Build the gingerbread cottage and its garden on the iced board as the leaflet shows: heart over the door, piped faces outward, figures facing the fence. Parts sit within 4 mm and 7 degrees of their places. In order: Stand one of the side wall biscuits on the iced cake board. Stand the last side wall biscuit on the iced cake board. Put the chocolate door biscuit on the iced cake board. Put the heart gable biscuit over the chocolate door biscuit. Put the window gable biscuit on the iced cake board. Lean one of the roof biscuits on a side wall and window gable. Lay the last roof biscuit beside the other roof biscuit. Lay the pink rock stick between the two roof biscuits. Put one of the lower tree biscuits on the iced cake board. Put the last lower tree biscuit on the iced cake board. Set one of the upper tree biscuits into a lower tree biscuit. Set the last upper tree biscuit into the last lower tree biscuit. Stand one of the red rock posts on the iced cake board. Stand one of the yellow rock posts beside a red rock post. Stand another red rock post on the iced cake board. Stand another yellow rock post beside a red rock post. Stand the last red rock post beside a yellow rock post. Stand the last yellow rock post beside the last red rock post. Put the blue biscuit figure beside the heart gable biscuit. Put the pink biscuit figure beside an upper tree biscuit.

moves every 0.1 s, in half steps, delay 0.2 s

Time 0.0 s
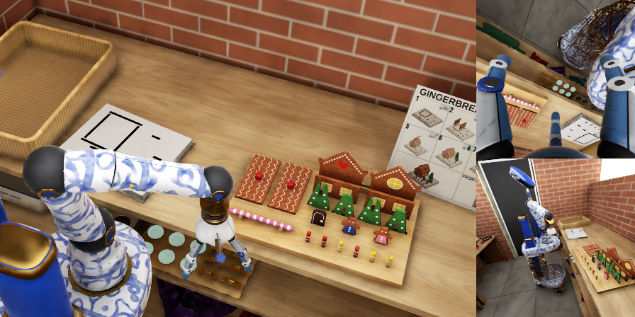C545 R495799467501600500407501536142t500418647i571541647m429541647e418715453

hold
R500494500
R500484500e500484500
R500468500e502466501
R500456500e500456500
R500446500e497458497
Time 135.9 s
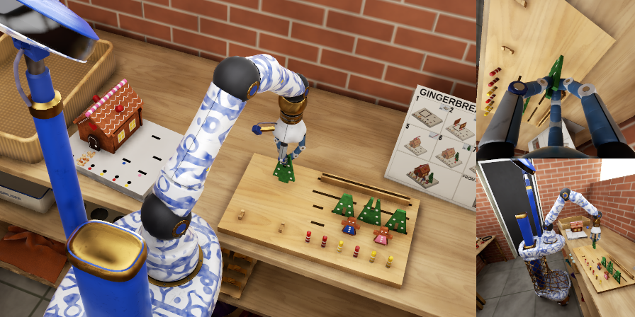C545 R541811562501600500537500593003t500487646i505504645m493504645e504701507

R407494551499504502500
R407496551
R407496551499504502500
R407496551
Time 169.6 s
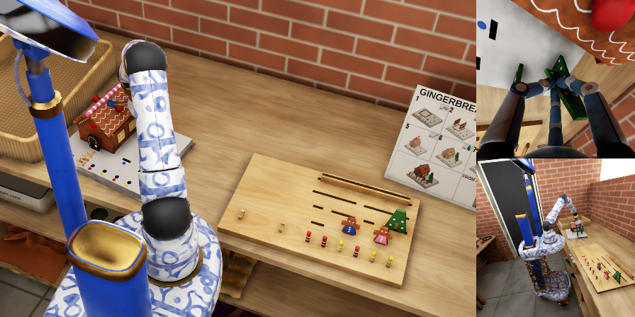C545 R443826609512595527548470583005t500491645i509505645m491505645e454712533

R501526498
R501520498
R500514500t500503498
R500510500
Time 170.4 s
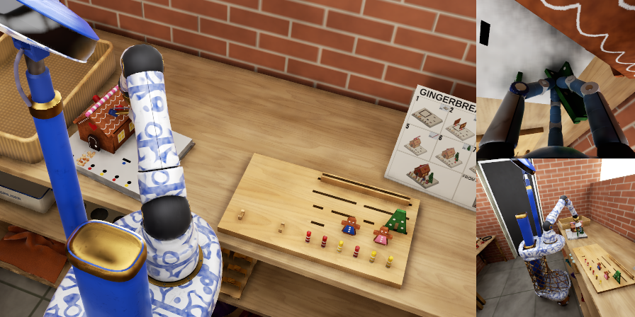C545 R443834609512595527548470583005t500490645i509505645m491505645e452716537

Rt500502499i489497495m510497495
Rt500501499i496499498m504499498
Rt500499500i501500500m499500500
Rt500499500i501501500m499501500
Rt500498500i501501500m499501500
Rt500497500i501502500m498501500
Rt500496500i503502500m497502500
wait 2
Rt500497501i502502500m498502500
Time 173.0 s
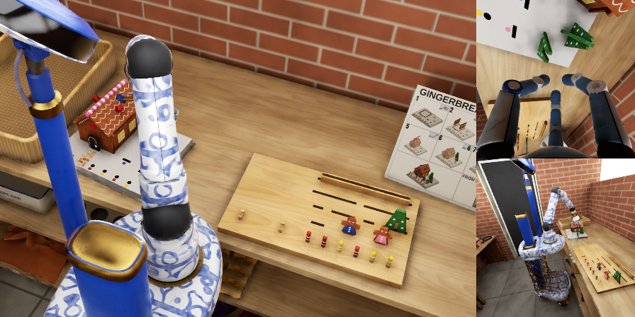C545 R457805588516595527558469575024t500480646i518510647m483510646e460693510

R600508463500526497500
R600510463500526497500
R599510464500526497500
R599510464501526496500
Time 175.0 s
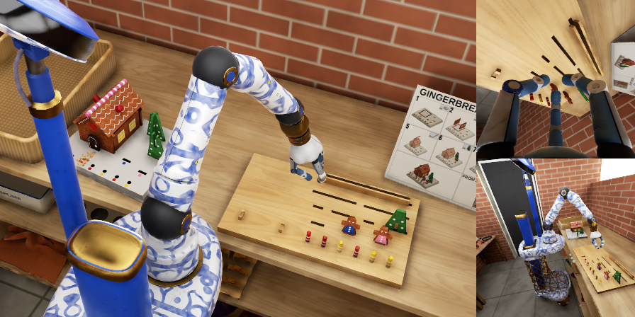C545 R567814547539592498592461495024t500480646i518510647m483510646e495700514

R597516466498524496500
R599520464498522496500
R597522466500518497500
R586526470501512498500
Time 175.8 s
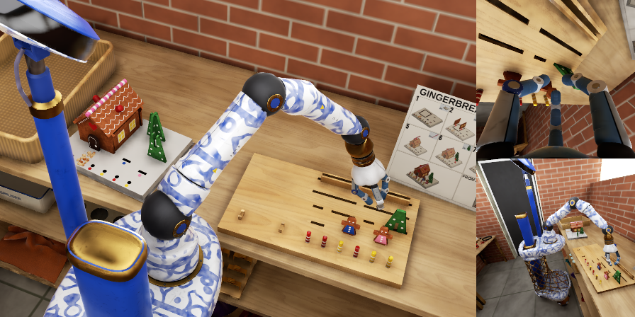C545 R607823531539591486586459469024t500480646i518510647m483510646e521719516

R503506500
R499500502
hold
R500500500
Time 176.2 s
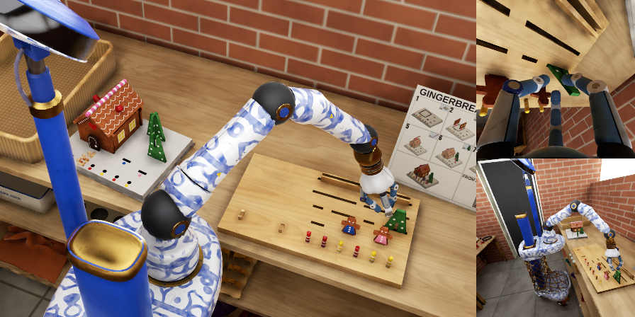C545 R612827530539591486585458469024t500480646i518510647m483510646e525723515

R503508497
R508518493500500497500
R512526494
R512530494
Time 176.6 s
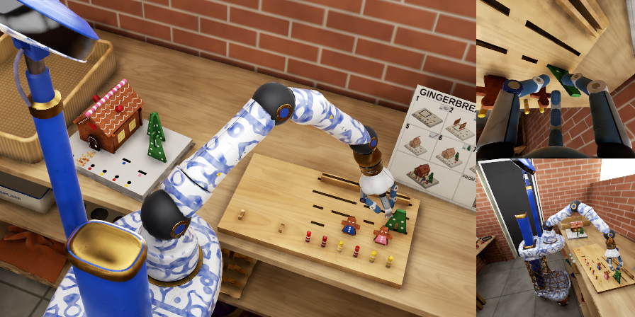C545 R612829529540591486585458469024t500480646i518510647m483510646e525723515

R512532494
R514528496
R511522496
R505514497
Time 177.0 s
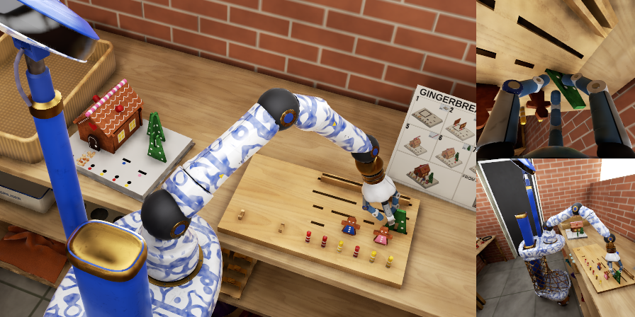C545 R615835528540590486585457469024t500480646i518510647m483510646e528728516

R501508498
hold
hold
R500498500t500502500i498499500m502499500
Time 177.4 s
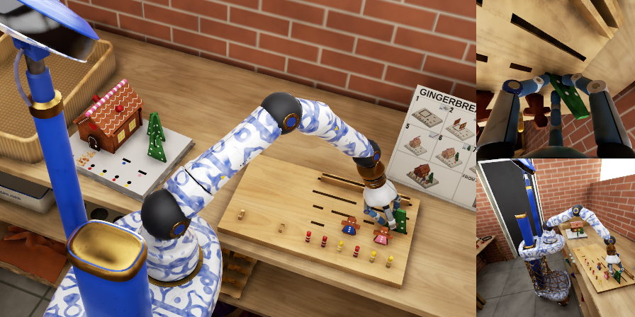C545 R616838528541590486585457469024t500480646i518510647m483510646e530731516

Rt500505500i493496500m504498500
Ri496498500
Rt500505500i495497500m504497500
Rt500505500i496497500m504497500
Rm504497500
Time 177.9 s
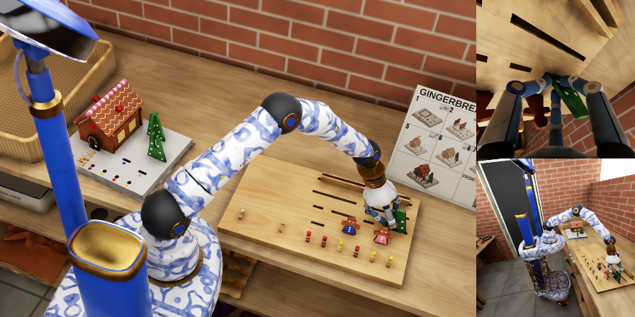C545 R616838528541590486585457469016t500485646i513508647m486509646e530731516

Ri497498499m503498499
Rt500505497i492496495m507496496
Rt500509495i487493492m512493493
R500492500t500509495m512494493
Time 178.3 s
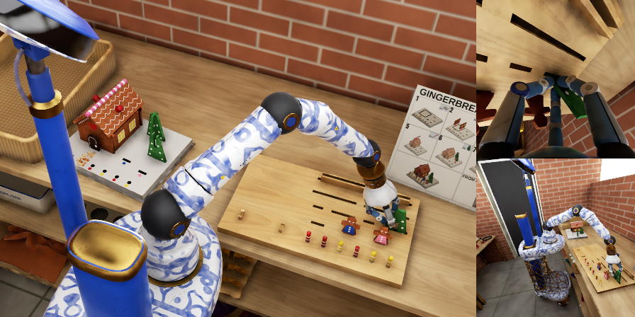C545 R616838528541590486585457469008t500488647i511506647m489506647e530731516

R500482500m512494493
R500474500i488494493m512494493
R497468500
R483464505
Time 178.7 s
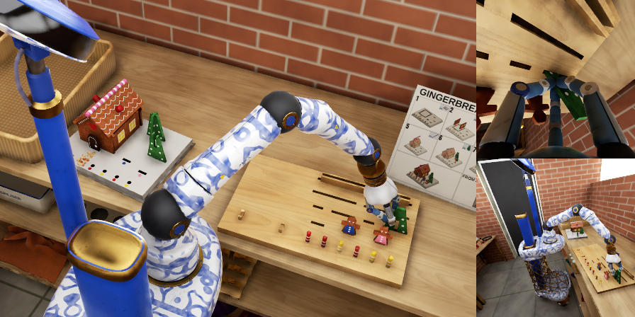C545 R616835528541590486585457469005t500491645i509504646m490505646e529730516

R466458511500498500500
R441458519499494502500
R419462527499488502500
R406466530499482502500
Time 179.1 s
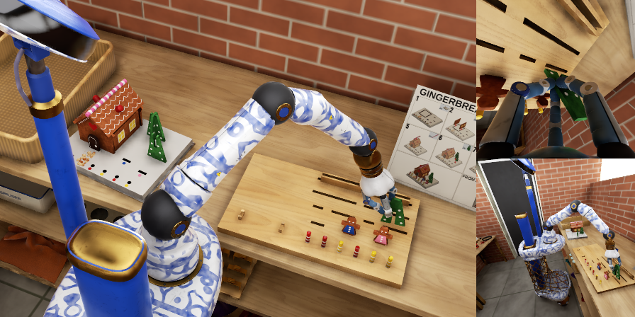C545 R611827529541590487585457470004t500491645i509504646m490505646e525723516

R399472532500478503500
R398476533500476503500
R395478534499474504500i488495493m513495493
R397482532499472504500
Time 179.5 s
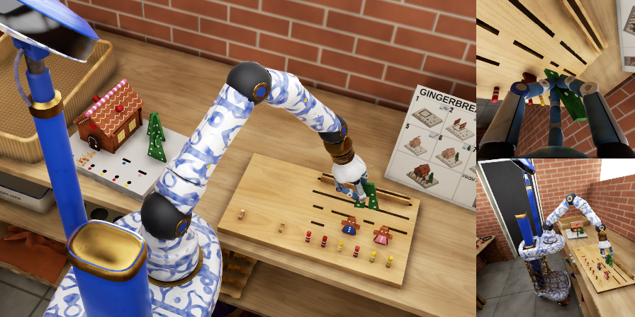C545 R591820536542591493589458483004t500491645i509504646m490505646e511710516

R397484532499472504500
R395482534499472504500
R397482532497472503500
R397484532499472502500
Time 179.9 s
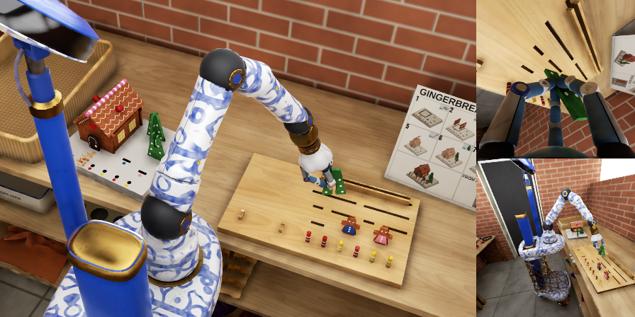C545 R568816544541591501591459502004t500491645i509504646m490505646e497701514

R397484535500472503500
R398484533499472504500e461476468
R398482533499472504500
R398482533497472503500
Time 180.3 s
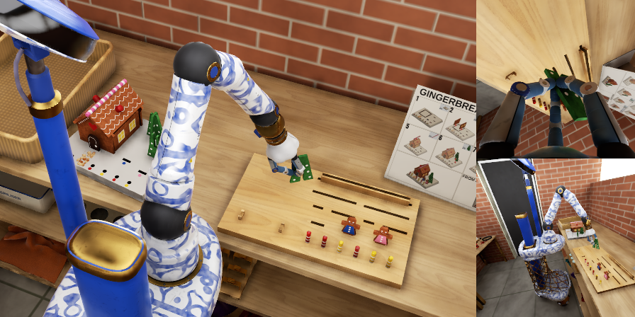C545 R546813552539592509589460521004t500491645i509504646m490505646e484694510

R395484534497472503500
R395484534499472504500
R398484533499472504500
R398484533499472502500i487496493
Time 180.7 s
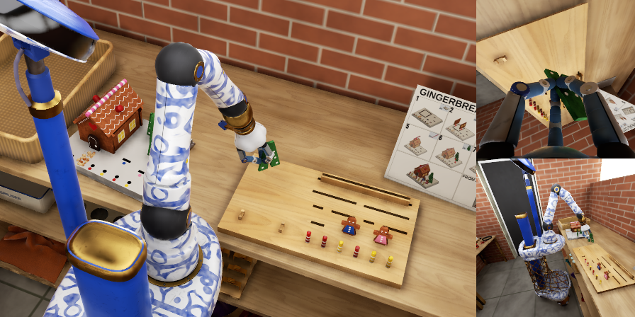C545 R523809559535593516583462540004t500491645i509504646m490505646e476690503

R397482535499472502500
R398482533497472503500
R398484533497472503500
R400484535497472503500m514495492
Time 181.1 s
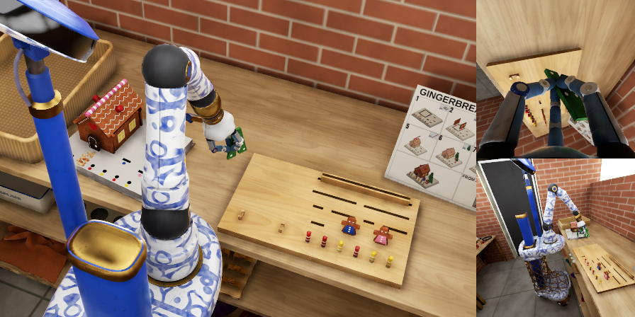C545 R501805567530593522574463557004t500491645i509505646m490505646e470688499

R399484536499472504500
R398486533500472503500
R398488533499472502500
R397490535499474502500
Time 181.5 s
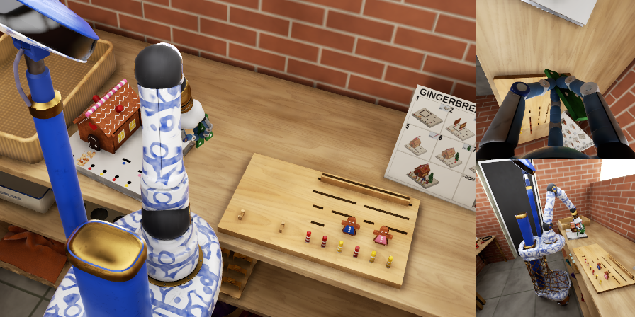C545 R478802575523594526561465571004t500491645i509505646m490505646e466688498

R400496535499480502500
R408504531499486502500
R419514527500490503500
R446526518
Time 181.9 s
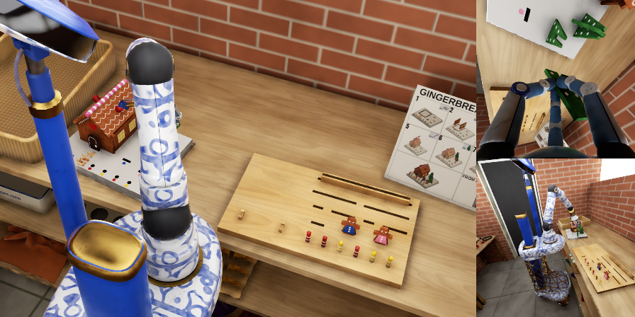C545 R456800582518594528548466581004t500491645i509505646m490505646e461690502

R472530509
R489520504
hold
hold
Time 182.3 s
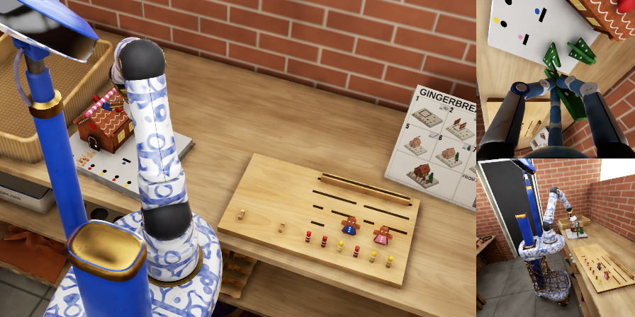C545 R445806585517594529545467583004t500491645i509505646m490505646e456693509

hold
hold
R500502500499502504500
R500506500501502508500
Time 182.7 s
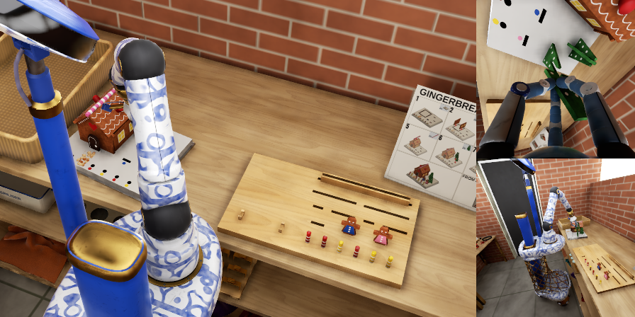C545 R445806586516594529545467583004t500491645i509505646m490505646e456693510

R500510500501502506500t500505498i486496493m515495492
R500512500
R500514500
R501516498t500505497i486496492
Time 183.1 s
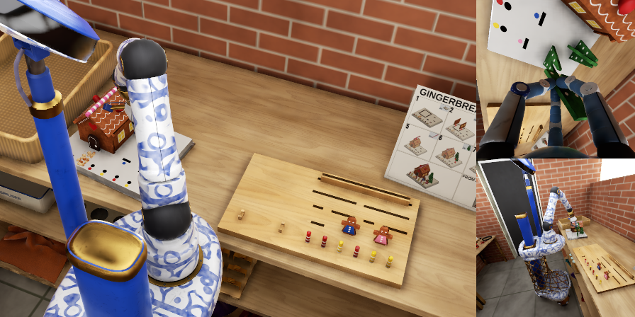C545 R445808586513595529548468582004t500491645i509505646m490505646e457694510

R500522497
R500526500
R500530500
R500532500m515495491
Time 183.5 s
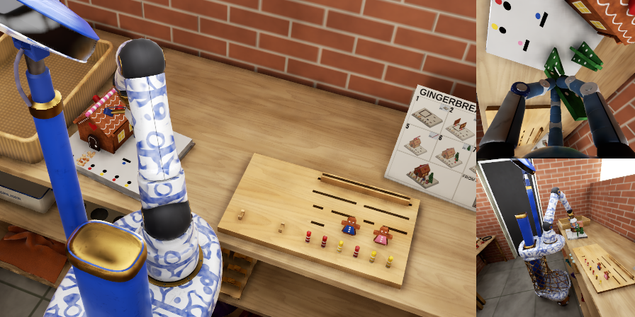C545 R445812586513595529548468582004t500491645i509505646m490506646e456695513

R500528500
R501524498
R501518498
R500514500
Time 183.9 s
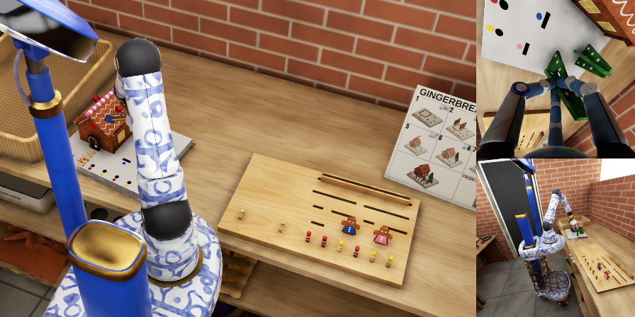C545 R445819586514595529548468582004t500491645i509505646m491506645e453698516

R500510500
R500508500
R500506500
Rt500504498
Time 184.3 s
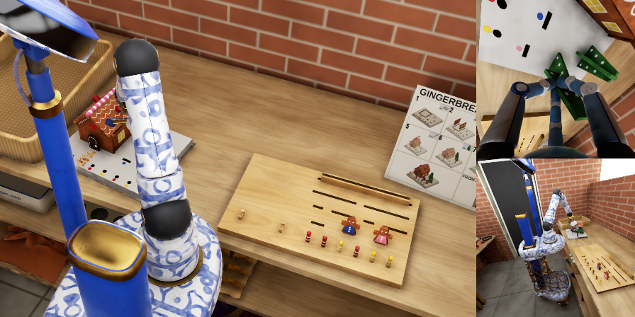C545 R445822586513595529548468582004t500491645i509505646m491506645e452699518

hold
Ri485496492
hold
R500506500
R501514498
R501522498
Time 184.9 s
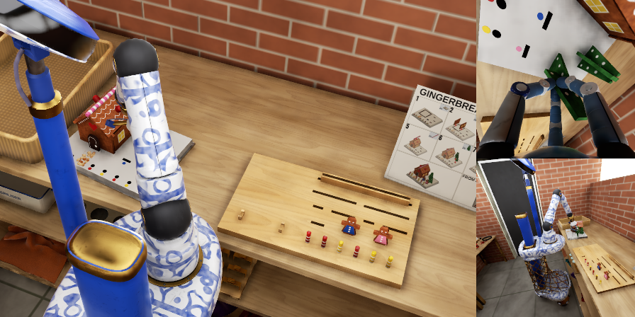C545 R445823586513595529548468582004t500491645i509505646m491506645e452700519

R500526500
R500528500
R498528499
R500524500
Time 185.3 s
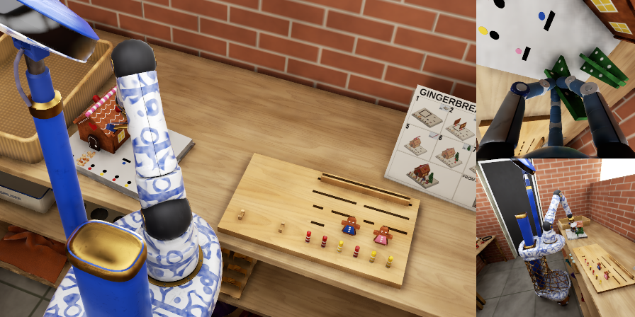C545 R445827586513595529548468582004t500491645i509505646m491506645e450702521

R501520498
R500514500
R500510500
hold
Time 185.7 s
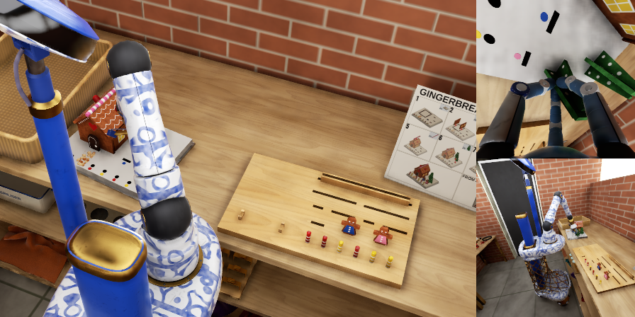C545 R445833586513595529547468582004t500491645i509505646m491506645e447705524

hold
Rt500503499i489497495m511497494
Rt500501499i496499498m504499498
Rt500499500i501500500m499500500
Rt500499500i501501500m499501500
Rt500498500i501501500m499501500
Rt500497500i502501500m499501500
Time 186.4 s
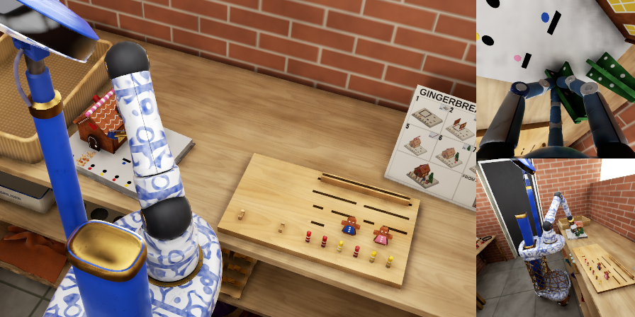C545 R445834586513595529548468582007t500490645i510505646m489506646e446706525

Rt500494500i505503500m496503500
Rt500494501i505504500m495503500
Rt500495501i504503500m496502500
Rt500497501
R501498498t500498501m499500501
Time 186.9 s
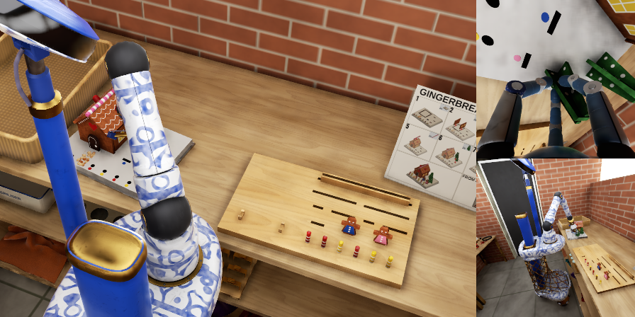C545 R445834586513595529548468582016t500485645i514508646m486508646e446706525

R498492496
R496482492
R494474488
R494466485
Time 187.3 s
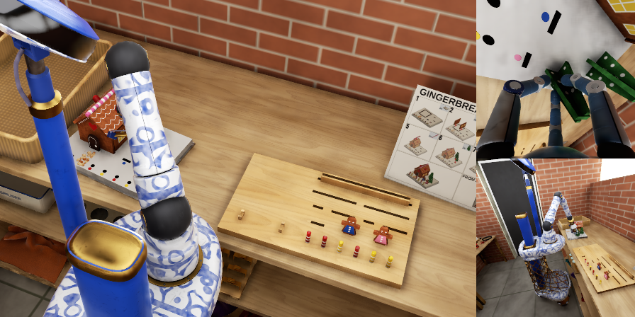C545 R445833585513595529548468582022t500482647i516509646m483509647e446705524

R496454479
R508446468t500498500i502501500m498501500
R538452453497502503500e550460451
R569466443495504503500t500498500
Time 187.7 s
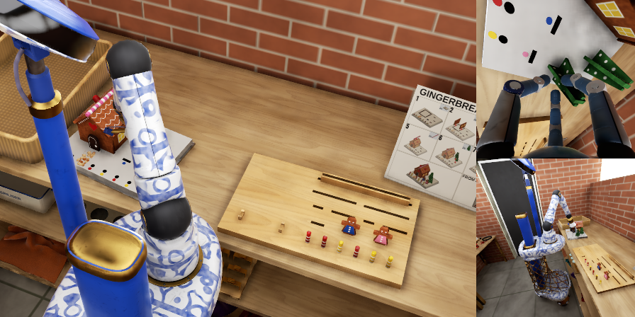C545 R444826582513595529548468582022t500481647i516509646m483509647e448700518

R589480441493504502500
R594490442492504501500
R597496445492506504500
R600498447492506504500
